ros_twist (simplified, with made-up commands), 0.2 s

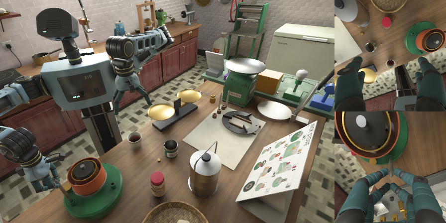R 519 -175 226, 2 -1 -100, 100 4 2, 7, tips 19 -10 131, 19 13 131, -19 6 130, -19 -6 130. L 435 184 418, 0 0 -100, 0 -100 0, 112, tips 19 66 131, 19 -66 131, -19 -66 131, -19 66 131. Base. Camera 1019 118 815, -75 27 -61, 37 93 -5

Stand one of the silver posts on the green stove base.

right_twist: {linear: {x: 0.000, y: 0.000, z: 0.000}, angular: {x: 0.00, y: 0.00, z: 0.00}}
right_gripper: {position: 0.000}
right_thumb: {thumb_x: 0.000, thumb_y: 0.000, thumb_z: 0.000}
right_index: {index_x: 0.000, index_y: 0.000, index_z: 0.000}
right_middle: {middle_x: 0.000, middle_y: 0.000, middle_z: 0.000}
right_ring: {ring_x: 0.000, ring_y: 0.000, ring_z: 0.000}
left_twist: {linear: {x: 0.000, y: 0.000, z: 0.000}, angular: {x: 0.00, y: 0.00, z: 0.00}}
left_gripper: {position: 0.112}
left_thumb: {thumb_x: 0.000, thumb_y: 0.000, thumb_z: 0.000}
left_index: {index_x: 0.000, index_y: 0.000, index_z: 0.000}
left_middle: {middle_x: 0.000, middle_y: 0.000, middle_z: 0.000}
left_ring: {ring_x: 0.000, ring_y: 0.000, ring_z: 0.000}
cmd_vel: {linear: {x: 0.000, y: 0.000}, angular: {z: 0.00}}
